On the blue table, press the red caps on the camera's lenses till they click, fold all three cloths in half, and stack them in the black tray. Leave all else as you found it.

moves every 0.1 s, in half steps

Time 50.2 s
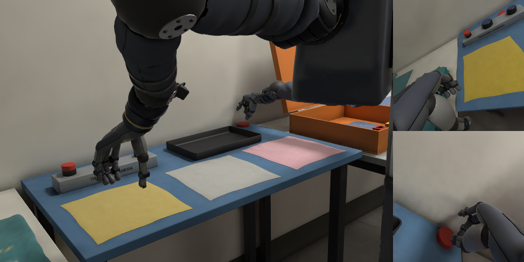C516 R549601657477589539453455576022t516538624i521601626m504550626r488551621l472590609e626564561 L465578437500600500585500447057t515490624i521417626m504417625r487417622l472415609e496495351

Rt542526485i503528486m498546507r496526506l499503499
Rt544541470i504534479m499583491r494558500l494516492
Rt524549459i505539472m501579477r495575484l491526484
Rt499543462m502555470r497565472l490529477
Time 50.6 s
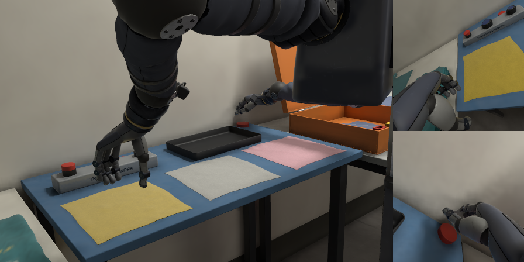C516 R550603655478590538453456577023t566578597i523616620m503615628r482606623l467603603e627565560 L465578436500600501585500447057t515490624i521417626m504417625r487417622l472415609e496495351

Rt490526477i504529475m502538474r501534479l493519483
R481478519t493510491i501516487m501520488r502510492l497505495 L497502502
Rt499494505i497494504m499501499r501503497l499502498
R477474524t496479513i491463515m499457500r503467512l502482512
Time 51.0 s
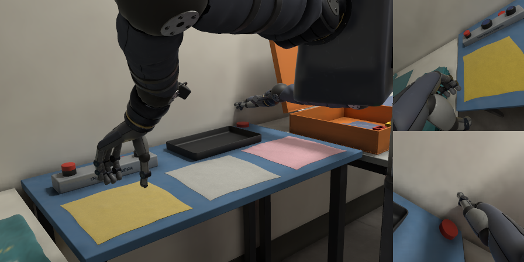C516 R551603654478590538454456577006t558601576i525623615m504621624r481631610l461620589e627566559 L465578436500600501585500447057t515490624i521417626m504417625r487417622l472415609e496495351

Rt485465513i491436512m501426472r506424495l509443512
Rt472456503i495435504m503431454r509419461l515423485
R502502503t472462494i501461497m502465457r506445450l513441459 L499500503
R509496499t480475495i501486497m501492478l510476460
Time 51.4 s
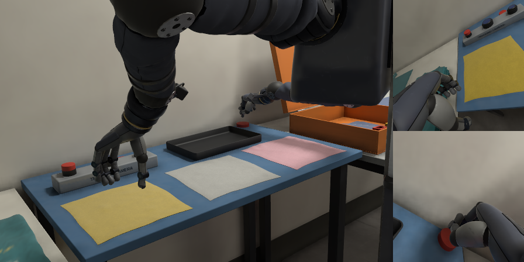C516 R547601657477589539454455576000t533557586i517552626m506545585r489542582l474541580e625565561 L464578437500600500585500448057t515490624i521417626m504417625r487417622l472415609e496495351

Rt491489496i500496499m500498493 L503500501
R502500499t495497497m500500494r500500494l501500494
R496506505t498498499
R489514516501500502500t499499498r500500497
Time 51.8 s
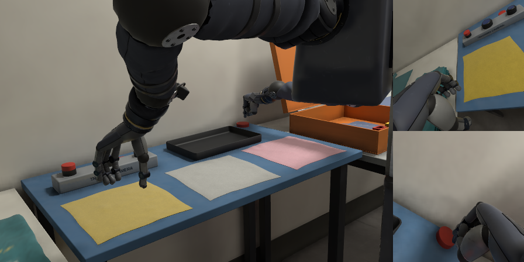C516 R548601657477589539453455576000t523545583i517549625m506544575r490540567l478538560e625564562 L465578437500600500585500448057t515490624i521417626m504417625r487417622l472415609e497497350

R488520522t499499498
R491522515501500502500t498500498 L501498497
R494522509
R498522504
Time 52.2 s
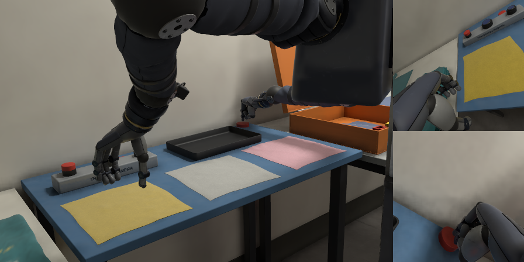C516 R546606661476589539454454576000t521544581i517548625m506544574r490540566l478538560e621564563 L465578437500600500585500447057t515490624i521417626m504417625r487417622l472415609e496495351

R498516501
R499508498
hold
hold
hold
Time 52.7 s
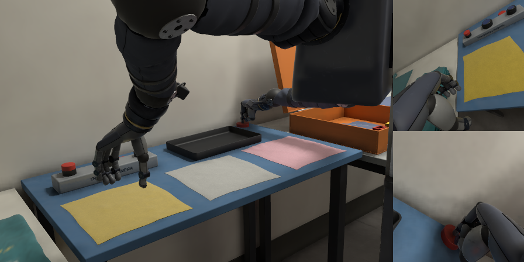C516 R546608661476588540454453576000t521544581i517549625m506544574r490540566l478538560e620565563 L465578437500600500585500447057t515490624i521417626m504417625r487417622l472415609e496495351

R504506488i500499500
R511508476
R513506468
R515506464i500498499
